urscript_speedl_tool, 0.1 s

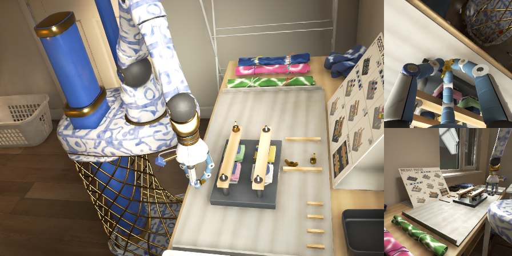R -120 766 803, 0 100 -1, 15 1 99, 13, tips 0 -16 147, 12 7 147, -12 7 147. Base. Camera 830, -11 58 81, 98 18 0

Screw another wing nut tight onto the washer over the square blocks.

speedl(in_tool([-0.118, -0.030, -0.180, 0.01, -0.01, 0.37]), a=5)
rq_move(254)
set_thumb([0.000, 0.012, -0.005])
set_index([-0.009, -0.005, -0.009])
set_middle([0.010, -0.004, -0.010])
set_base([0.000, 0.000, 0.00])
